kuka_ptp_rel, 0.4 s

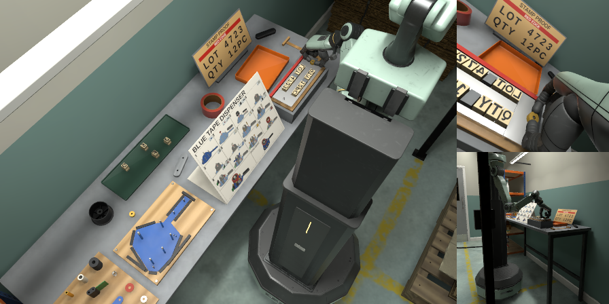R joints -29 18 100 31 -95 -48, 490 354 940, 0 0 -100, 7 100 0, 5, tips 22 38 128, 24 73 130, 8 52 85, -13 48 75. Torso joints 707. Base. Camera -706 -65 2296, 40 30 -87, 57 -82 -2

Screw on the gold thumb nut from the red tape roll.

PTP_REL {A1 -4.18, A2 -5.38, A3 7.68, A4 -14.51, A5 7.73, A6 24.95}
GRIP(5.8)
SET_thumb({thumb_x -1.3, thumb_y -8.9, thumb_z 3.0})
SET_index({index_x -1.2, index_y 8.9, index_z 3.3})
SET_middle({middle_x 0.3, middle_y 0.1, middle_z 1.9})
SET_ring({ring_x 0.0, ring_y 0.1, ring_z 2.2})
